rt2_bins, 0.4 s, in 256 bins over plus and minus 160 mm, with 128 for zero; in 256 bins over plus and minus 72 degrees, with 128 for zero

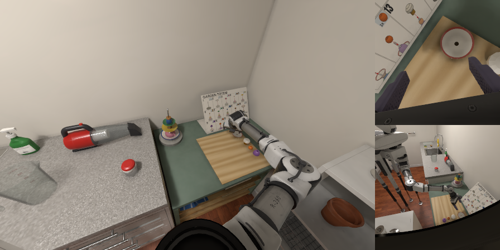R 958 -133 100, 54 -10 -84, -17 -98 1, 94. Base. Head 14 40. Camera 252 20 695, 74 18 -65, 23 -97 0

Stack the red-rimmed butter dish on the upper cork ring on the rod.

0 158 91 107 128 125 123 36 128 128 128 128 128
